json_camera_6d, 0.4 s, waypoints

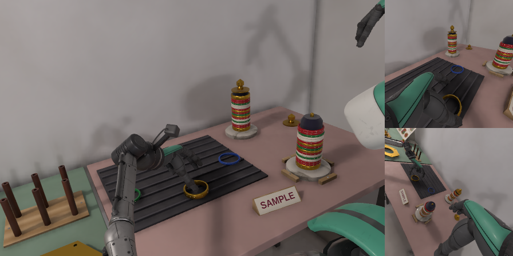R 457 -200 691, 10 91 41, -81 -17 56, 96, tips 15 -12 123, 21 106 124, 4 106 125, -13 107 122, -28 104 102. L 8 126 799, 65 69 33, -8 49 -87, 86, tips 15 4 125, 23 -97 125, 6 -97 125, -10 -40 66, -21 -39 59. Base. Camera 507, -9 -91 -41
{"right": {"position": [0.457, -0.200, 0.691], "rotation": [-0.578, 0.386, -0.719, -0.810, -0.167, 0.562], "gripper": 0.096, "thumb": [0.015, -0.012, 0.123], "index": [0.021, 0.106, 0.124], "middle": [0.004, 0.106, 0.125], "ring": [-0.013, 0.107, 0.122], "little": [-0.028, 0.104, 0.102]}, "left": {"position": [0.008, 0.126, 0.799], "rotation": [0.758, -0.539, -0.368, -0.077, 0.485, -0.871], "gripper": 0.086, "thumb": [0.015, 0.004, 0.125], "index": [0.023, -0.097, 0.125], "middle": [0.006, -0.097, 0.125], "ring": [-0.010, -0.040, 0.066], "little": [-0.021, -0.039, 0.059]}, "base": [0.000, 0.000, 0.000]}

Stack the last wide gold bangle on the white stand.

{"right": {"position": [0.457, -0.200, 0.692], "rotation": [-0.578, 0.386, -0.719, -0.810, -0.167, 0.562], "gripper": 0.096, "thumb": [0.015, -0.012, 0.123], "index": [0.021, 0.106, 0.124], "middle": [0.004, 0.106, 0.125], "ring": [-0.013, 0.107, 0.122], "little": [-0.028, 0.104, 0.102]}, "left": {"position": [0.009, 0.156, 0.809], "rotation": [0.758, -0.539, -0.367, -0.077, 0.485, -0.871], "gripper": 0.086, "thumb": [0.015, 0.003, 0.125], "index": [0.023, -0.097, 0.125], "middle": [0.005, -0.097, 0.125], "ring": [-0.010, -0.041, 0.066], "little": [-0.021, -0.039, 0.059]}, "base": [0.000, 0.000, 0.000]}
